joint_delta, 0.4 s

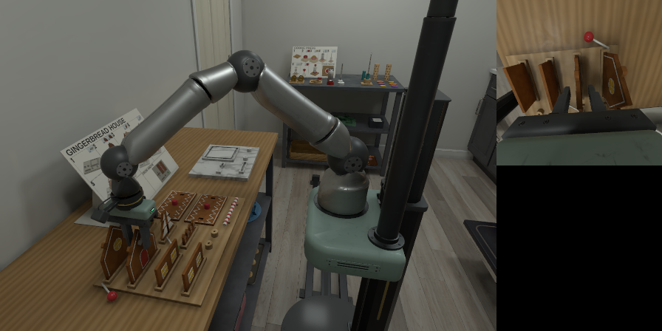R joints -13 45 30 83 -24 59 -41, 548 320 101, 0 0 -100, 100 -1 0, 34. Torso joints 520. Base. Camera 141 827 620, 20 -86 -47, -98 -22 -2

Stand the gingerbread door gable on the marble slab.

R500501499501499498500466 B500500500
